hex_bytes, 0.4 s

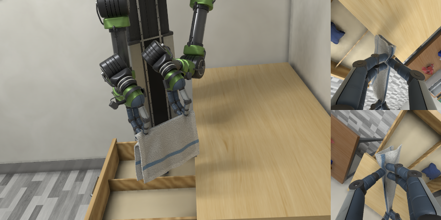R -132 577 1062, 18 96 -23, -59 29 76, 1, tips 0 -10 145, 12 8 146, -12 9 145. L 6 577 1170, 19 96 -23, 59 -29 -75, 0, tips 0 12 145, 12 -4 146, -12 -3 146. Base. Camera 1597, -4 43 90, 99 10 0

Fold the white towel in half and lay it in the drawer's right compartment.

803801800800800800FFF8008008008008008008008008007FD7FF800800800800FFF8008008008008008008008008009056E06D2
